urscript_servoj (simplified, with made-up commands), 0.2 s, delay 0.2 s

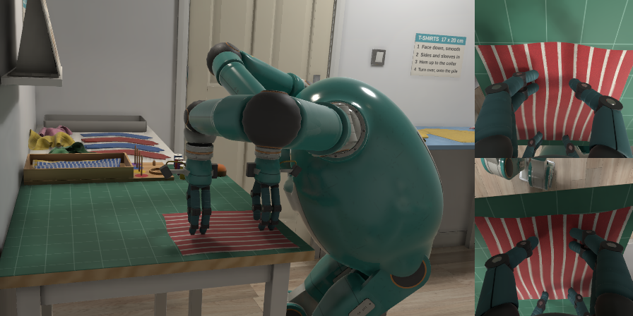R joints 149 2 -90 98 109 -66 14, 221 205 24, 2 1 -100, -30 95 1, 48, tips 0 -33 146, 12 32 147, -12 32 147. L joints 101 94 -69 139 -86 82 -3, 372 255 25, 2 1 -100, 29 -96 0, 47, tips 0 33 146, 12 -32 147, -12 -32 147. Torso joints 350. Base. Camera 294 1308 412, -1 -98 -22, -100 -1 6
right: servoj([2.5954, 0.0398, -1.5638, 1.7085, 1.9084, -1.1504, 0.2425])
right: rq_move(158)
right: set_thumb([0.000, -0.033, 0.146])
right: set_index([0.012, 0.032, 0.147])
right: set_middle([-0.012, 0.032, 0.147])
left: servoj([1.7623, 1.6351, -1.2031, 2.4228, -1.4923, 1.4242, -0.0567])
left: rq_move(159)
left: set_thumb([0.000, 0.033, 0.146])
left: set_index([0.012, -0.032, 0.147])
left: set_middle([-0.012, -0.032, 0.147])
set_torso([0.350])
set_base([0.000, 0.000, 0.0000])

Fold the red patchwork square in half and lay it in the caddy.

right: servoj([2.5819, 0.0266, -1.5798, 1.7038, 1.8919, -1.1384, 0.2540])
right: rq_move(157)
right: set_index([0.012, 0.033, 0.147])
left: servoj([1.7400, 1.6273, -1.2135, 2.4222, -1.5225, 1.4077, -0.0530])
left: rq_move(158)
left: set_thumb([0.000, 0.034, 0.145])
set_base([0.000, 0.000, -0.0001])
